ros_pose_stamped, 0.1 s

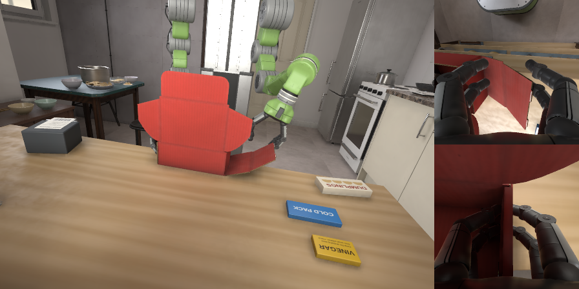R 518 -98 778, 68 -7 -73, 5 -99 14, 3, tips 19 -12 145, 18 7 144, -18 3 144, -18 -16 142. L 402 216 829, -1 -32 -95, 5 94 -32, 56, tips 19 36 147, 18 -36 146, -18 -36 147, -18 38 146. Base. Camera 1121 180 1103, -91 -15 -40, -20 98 9
right_pose: {position: {x: 0.5183, y: -0.0981, z: 0.7776}, orientation: {x: 0.929, y: 0.046, z: 0.362, w: 0.056}}
right_gripper: {position: 0.0029}
right_thumb: {thumb_x: 0.0187, thumb_y: -0.0118, thumb_z: 0.1447}
right_index: {index_x: 0.0184, index_y: 0.0071, index_z: 0.1440}
right_middle: {middle_x: -0.0184, middle_y: 0.0029, middle_z: 0.1437}
right_ring: {ring_x: -0.0184, ring_y: -0.0159, ring_z: 0.1422}
left_pose: {position: {x: 0.4025, y: 0.2158, z: 0.8292}, orientation: {x: -0.023, y: -0.986, z: 0.164, w: 0.000}}
left_gripper: {position: 0.0557}
left_thumb: {thumb_x: 0.0186, thumb_y: 0.0360, thumb_z: 0.1466}
left_index: {index_x: 0.0184, index_y: -0.0357, index_z: 0.1465}
left_middle: {middle_x: -0.0184, middle_y: -0.0364, middle_z: 0.1469}
left_ring: {ring_x: -0.0184, ring_y: 0.0376, ring_z: 0.1464}
base: {forward: 0.0000, left: 0.0000, turn_left: 0.000}

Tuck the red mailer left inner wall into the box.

right_pose: {position: {x: 0.5178, y: -0.0995, z: 0.7676}, orientation: {x: 0.923, y: 0.041, z: 0.376, w: 0.068}}
right_gripper: {position: 0.0000}
right_thumb: {thumb_x: 0.0185, thumb_y: 0.0144, thumb_z: 0.1293}
right_index: {index_x: 0.0184, index_y: -0.0271, index_z: 0.1194}
right_middle: {middle_x: -0.0184, middle_y: -0.0300, middle_z: 0.1183}
right_ring: {ring_x: -0.0184, ring_y: 0.0104, ring_z: 0.1287}
left_pose: {position: {x: 0.4112, y: 0.1846, z: 0.8669}, orientation: {x: -0.045, y: -0.990, z: 0.134, w: 0.005}}
left_gripper: {position: 0.0562}
left_thumb: {thumb_x: 0.0188, thumb_y: 0.0358, thumb_z: 0.1467}
left_index: {index_x: 0.0184, index_y: -0.0360, index_z: 0.1465}
left_middle: {middle_x: -0.0184, middle_y: -0.0362, middle_z: 0.1469}
left_ring: {ring_x: -0.0184, ring_y: 0.0362, ring_z: 0.1466}
base: {forward: 0.0001, left: 0.0000, turn_left: 0.000}
